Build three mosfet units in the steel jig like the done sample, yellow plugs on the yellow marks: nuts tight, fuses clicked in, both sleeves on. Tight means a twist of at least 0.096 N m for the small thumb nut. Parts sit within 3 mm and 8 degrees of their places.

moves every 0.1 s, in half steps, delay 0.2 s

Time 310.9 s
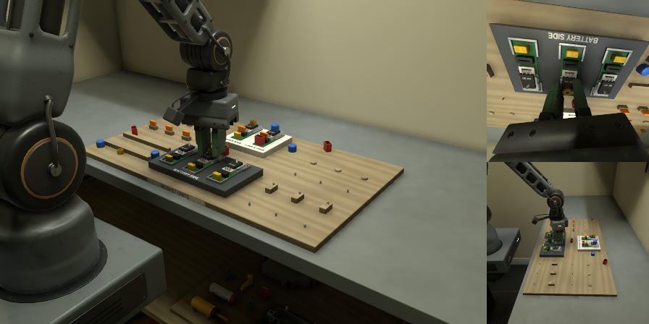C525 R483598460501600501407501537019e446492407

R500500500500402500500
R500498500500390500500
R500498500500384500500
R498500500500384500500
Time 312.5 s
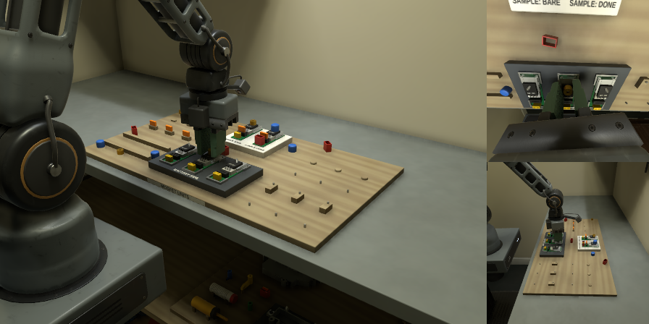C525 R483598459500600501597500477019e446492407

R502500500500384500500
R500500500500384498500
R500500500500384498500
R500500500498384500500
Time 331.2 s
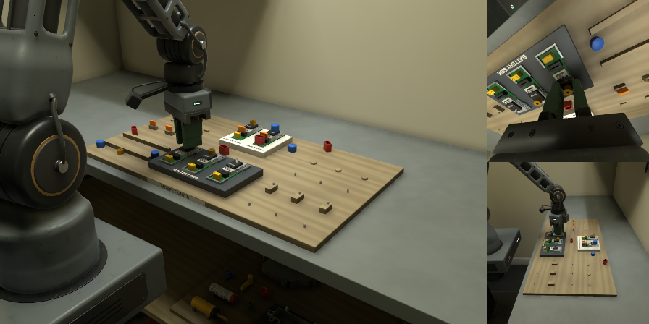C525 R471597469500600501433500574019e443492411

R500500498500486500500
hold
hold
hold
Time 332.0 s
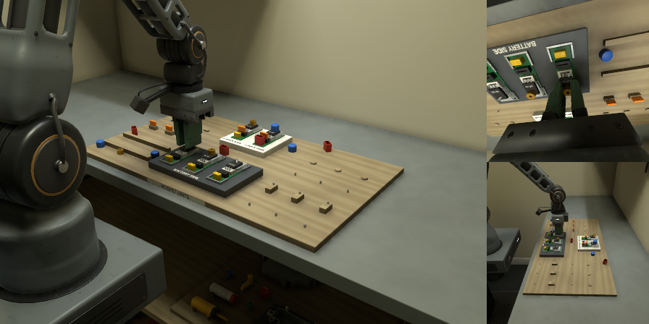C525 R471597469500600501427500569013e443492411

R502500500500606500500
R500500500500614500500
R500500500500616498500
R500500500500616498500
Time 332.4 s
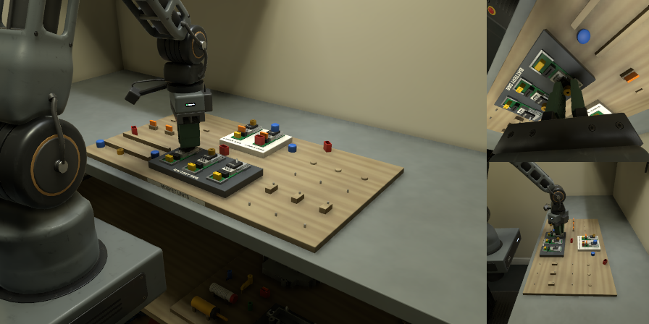C525 R471597469500600501484499599013e443492411

R500500500500616500500
R500502500502616500500
R500502500502616500500
R500500500500616500500
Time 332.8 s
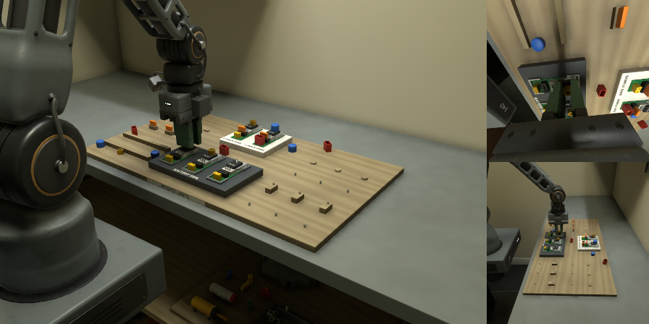C525 R471597469500600501574499567013e443492410

R500500500500618500500
R500500500500616500500
R500500500502616500500
R500502500502616500500
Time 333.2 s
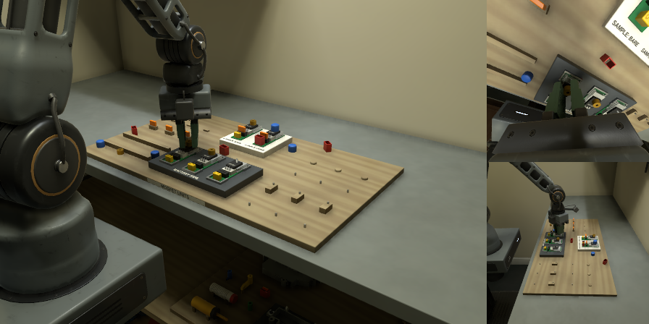C525 R471597469501600501599500484013e443492410

R500500500500616500500
R500500500500616500500
R500500500500616500500
R500500500502616500500
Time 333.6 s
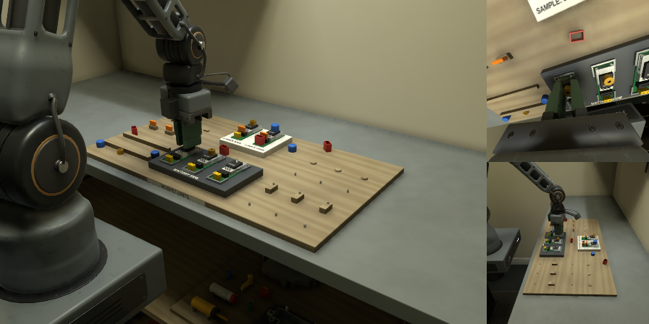C525 R471597469501600501550500413013e443492410

R500500502502616500500
R500500502500616500500
R500502502500616500500
R500502500502616500500
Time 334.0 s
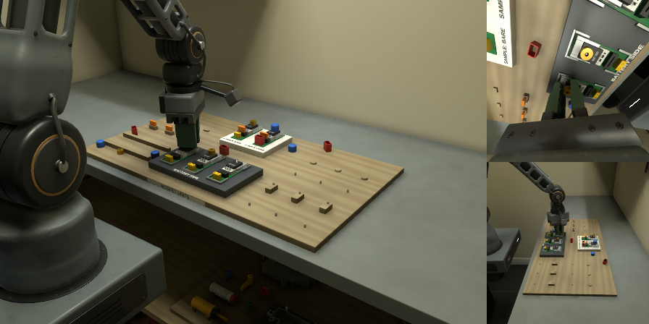C525 R471597469501600501464501407013e443492411

R502500500502616500500
R502500500500618500500
R502500500500612500500
R502500500500594498500
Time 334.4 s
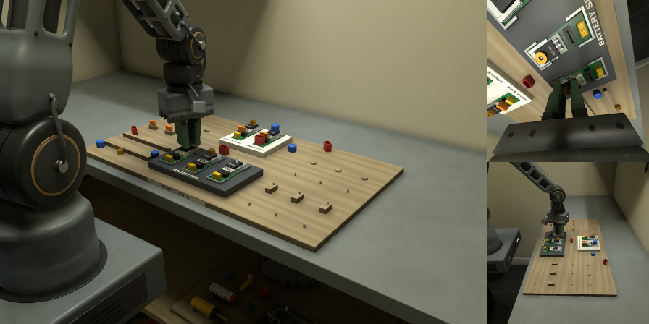C525 R471597469500600501405501470013e443492411

R500500500500572498500
R500500500500540500500
hold
R500500500500502500500
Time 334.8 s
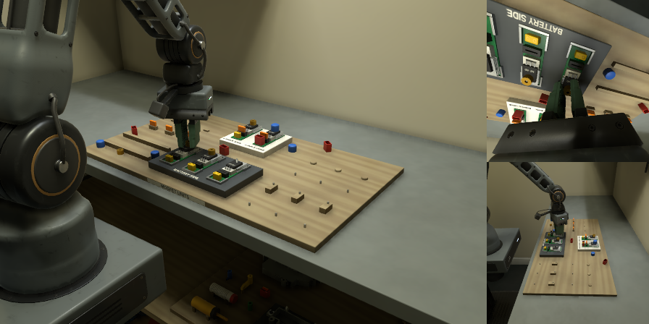C525 R471597469501600500403501523013e443492411

hold
hold
R500500500500500500510
R500500500500500500507
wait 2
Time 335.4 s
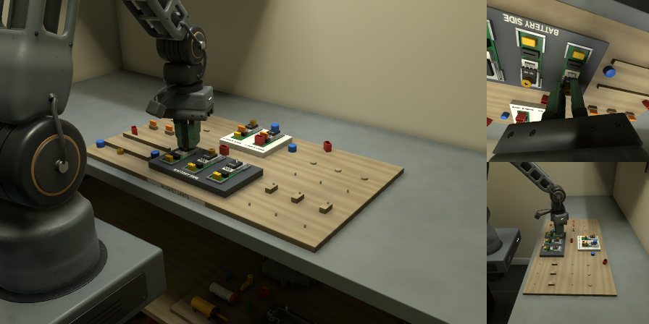C525 R471597469501600500403500524013e443492411

R500500500500494500500
R500500500500470500500
R500500502500442500500
R500500502500412500500
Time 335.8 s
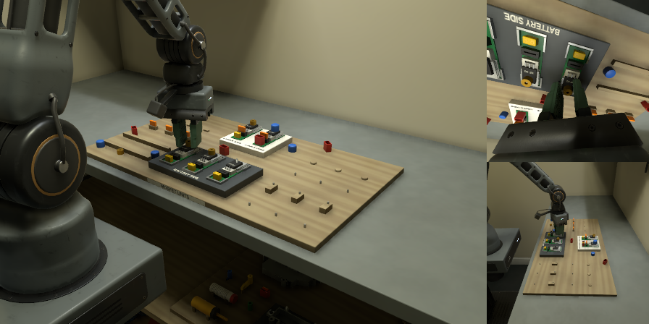C525 R471597469501600500401501514020e443492411

R500500500500392500500
R498500498500386500500
R498500500500386500500
R500500500500384500500
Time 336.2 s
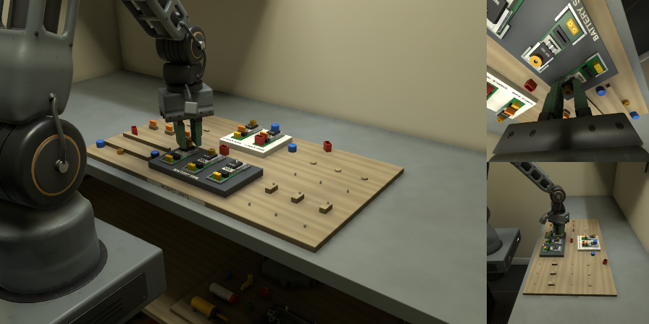C525 R471597469501600501419501442020e443492411

R500500500500384500500
R500500500500384500500
R500500500500384500500
R500500498500384500500
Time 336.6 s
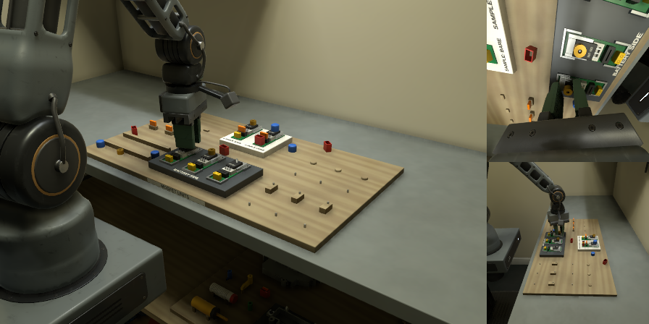C525 R471597469501600501494501400020e443492411

R500498498500384500500
R500498500498384500500
R500500500498384500500
R500500500500384500500
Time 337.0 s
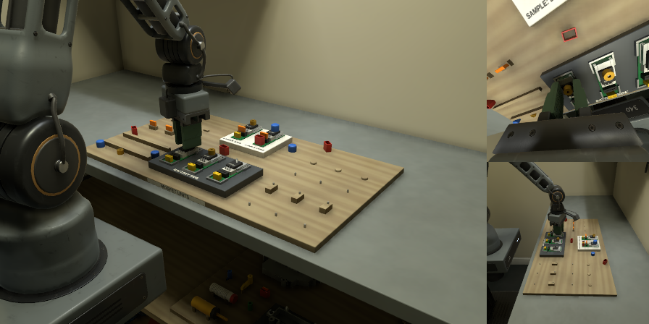C525 R471597469501600501573500432020e443492410

R500500498500384500500
R502500498500384500500
R502500500500384500500
R500500500500384500500
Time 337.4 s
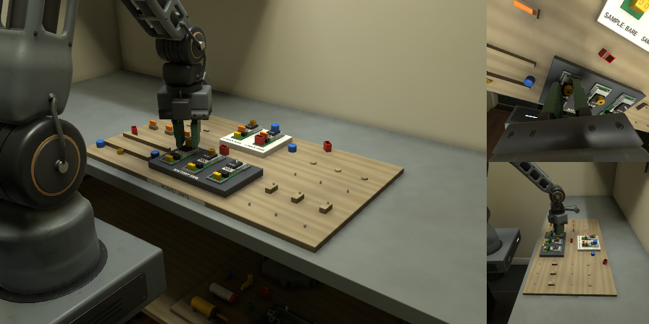C525 R471597469500600501599500514020e443492410

R500500500500382500500
R500500500500384500500
R502500500500384498500
R502500500500384498500
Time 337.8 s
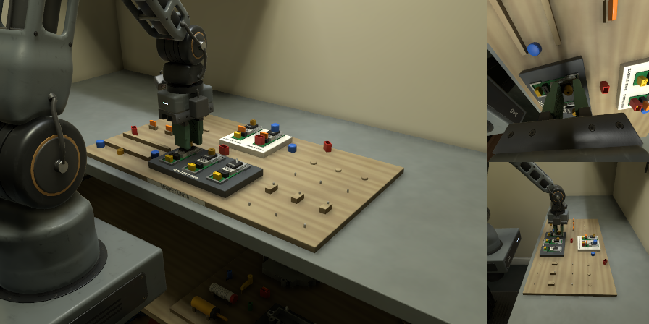C525 R471597469500600501551499586020e443492410

R500500500498384500500
R500500502498384500500
R500500502500388500500
R500500500500406500500
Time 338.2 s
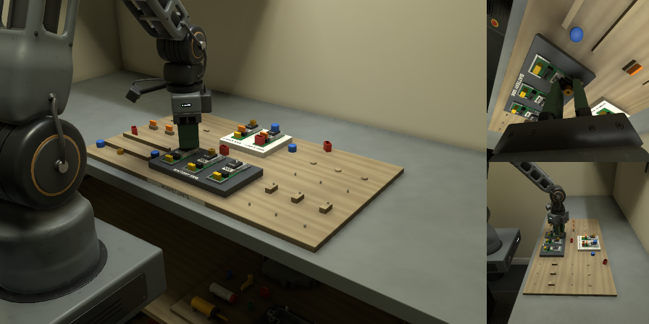C525 R471597469501600500465500594020e443492411

R500500500500428500480
R500500500500460500500
hold
hold
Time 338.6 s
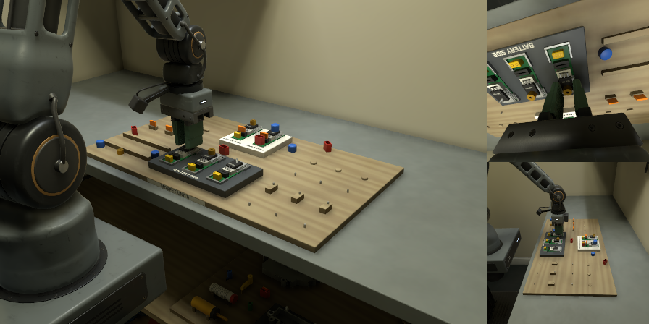C525 R471597469501600500422500562020e443492411

hold
hold
R500500500500504500500
R500500500500530500500
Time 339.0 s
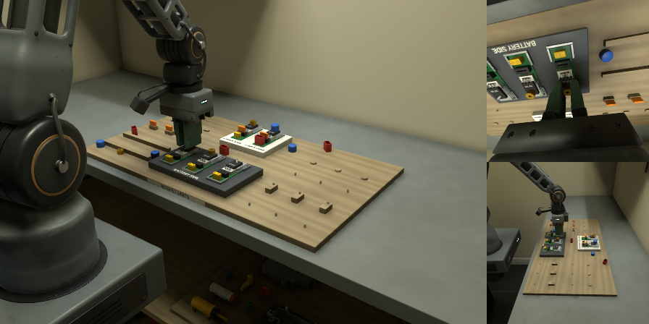C525 R471597469501600500421500562012e443492411

R500500500500560500500
R500500500500586500500
R500500500502606500500
R500500500502614500500
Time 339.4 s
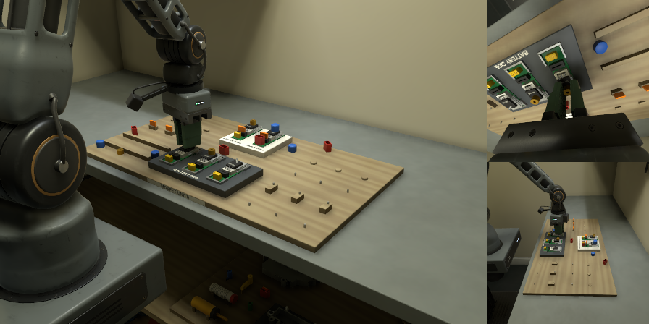C525 R471597469501600500453500588012e443492411

R500500498500616500500
R500502500500616500500
R500502500500616500500
R500500500500616500500
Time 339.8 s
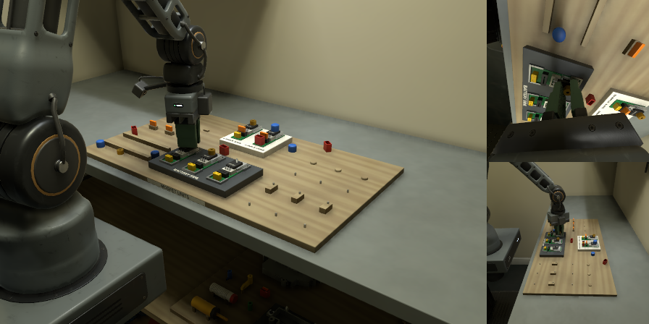C525 R471597469500600501539499592012e443492411

R498500500502616500500
R498500500502616500500
R500502500500616500500
R500502500500616500500
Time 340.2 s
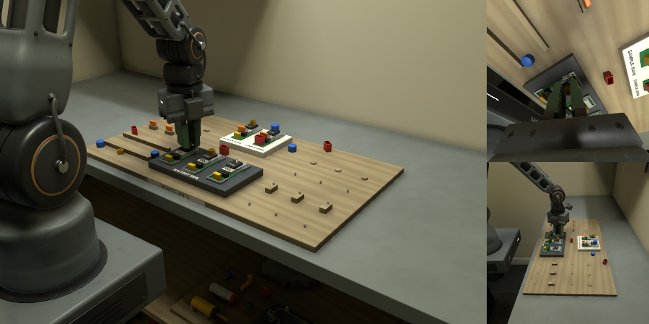C525 R471597469500600501596499528012e443492410

R500500500500616500500
R500500500500616500500
R500500502502616500500
R500500502502616500500
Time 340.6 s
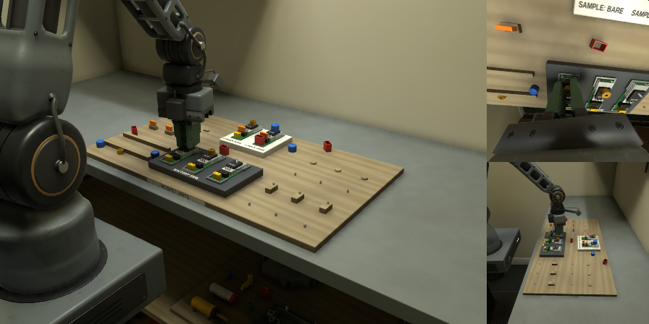C525 R471598469501600501583500444012e443492411

R500500500500616500500
R500502500500616500500
R500500502500616500500
R500500502500616500500
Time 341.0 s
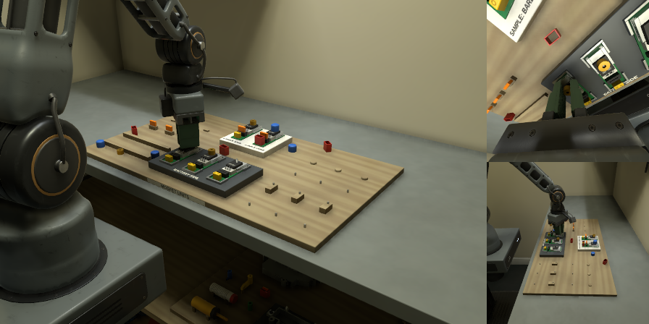C525 R471598469501600501508501400012e443492411

R500500500502616500500
R502500500502616500500
R502500500500616500500
R500502500500616500500
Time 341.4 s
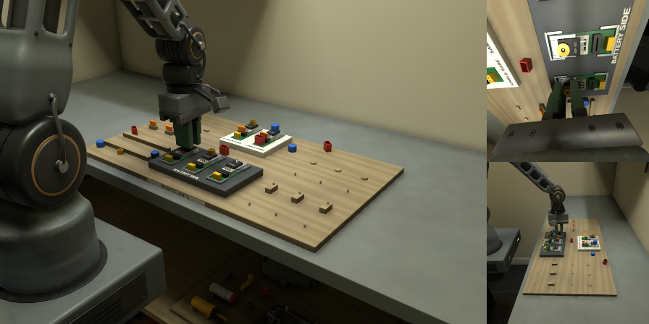C525 R471598469500600501428501431012e443492411

R500500500500612500500
R500500500500594500500
R502500500500572500500
R500500500500540500500
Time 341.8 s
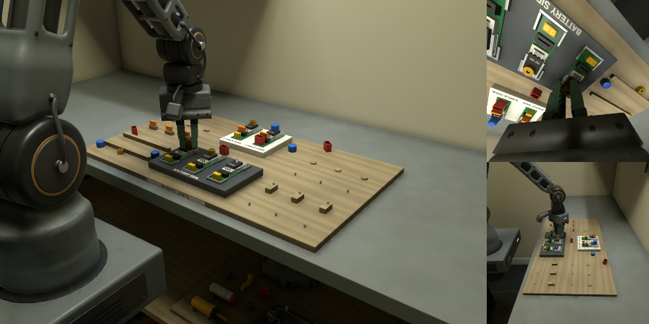C525 R471598469500600501400500505012e443492411

hold
hold
R500500500500500500510
R500500500500500500507
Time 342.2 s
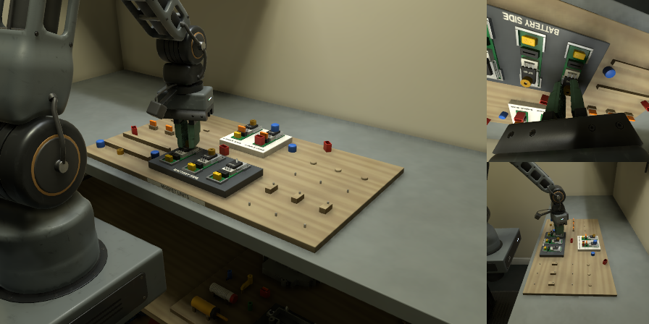C525 R471598469500600501403500523012e443492411

hold
hold
R500500500500496500500
R500500500500472500500
R500500500500440500500
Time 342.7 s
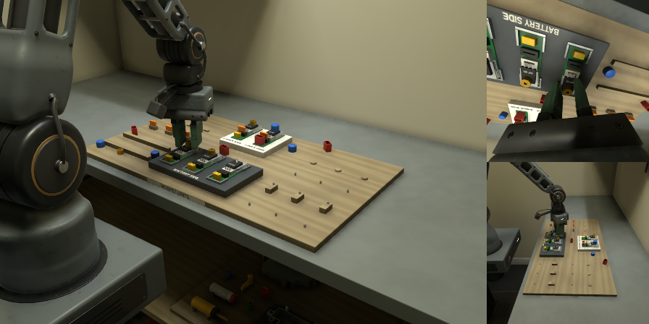C525 R471598469500600501403500522019e443492411

R500500500500412500500
R500500500500394500500
R500500500500386500500
R500500500500384500500
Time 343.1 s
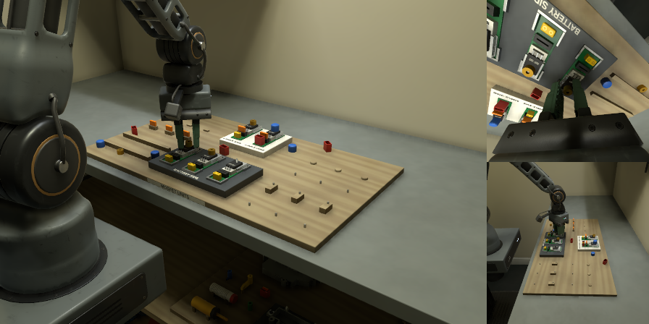C525 R471598469500600501402501481019e443492411

R500500500500384500500
R500500500500384500500
R500500500500384500500
R500498498500384500500
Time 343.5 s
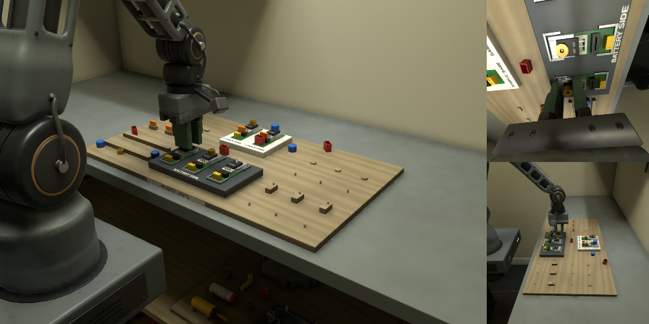C525 R471598469501600501462501408019e443492411

R500498498500384500500
R500500500500384500500
R500500500500384500500
R500500500500384500500
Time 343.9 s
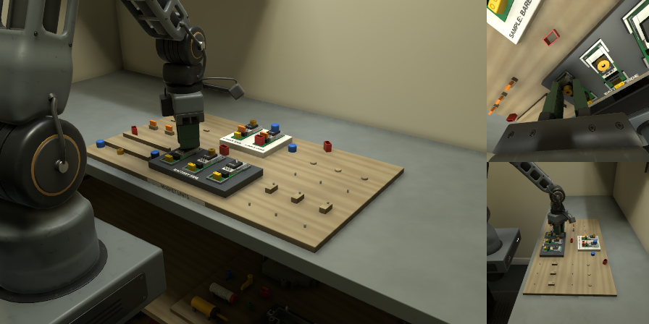C525 R471597469500600501548501412019e443492410

R500500498500384500500
R500500498500384498500
R500500500500384498500
R500500500498384500500
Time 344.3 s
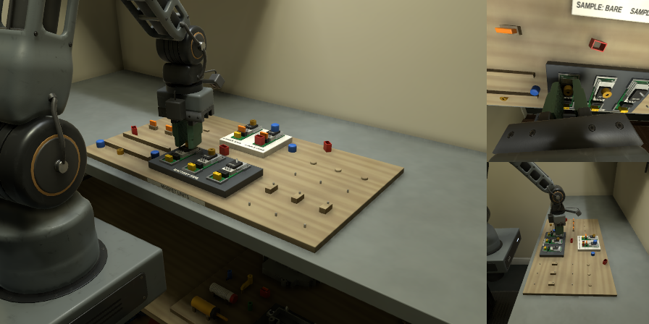C525 R471598469500600501598500482019e443492410

R502500500498384500500
R502500500500384500500
R500500500500384500500
R500500500500384500500
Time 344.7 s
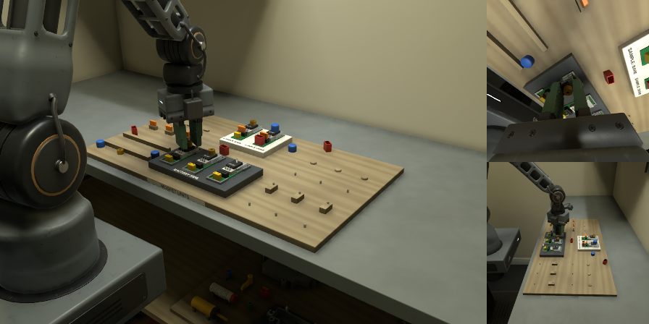C525 R471597469500600501576499565019e443492411

R500500500500384500500
R500500500500384500500
R500500502500384500500
R500500502500388500500
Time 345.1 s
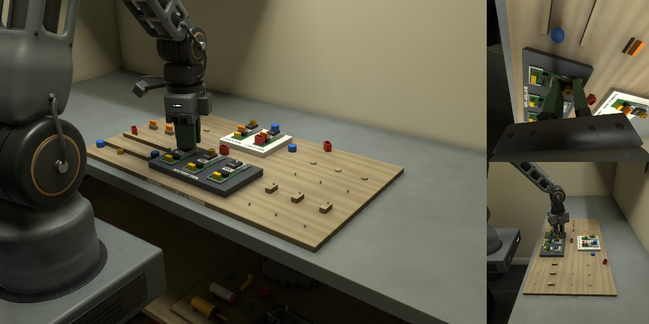C525 R471598469500600501497499600019e443492411

R500500500500406500500
R500500500500430500481
R500500500500460500500
hold
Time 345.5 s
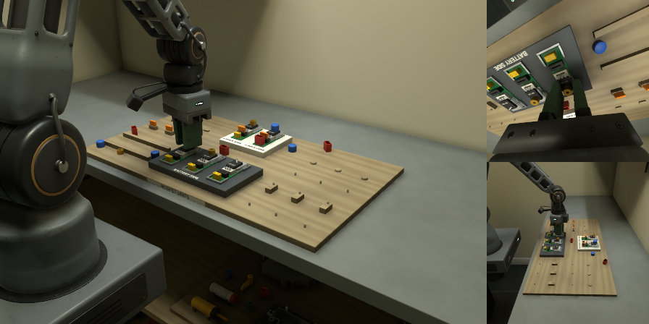C525 R471598469500600501429500570019e443492411

hold
hold
hold
R500500500500506500500
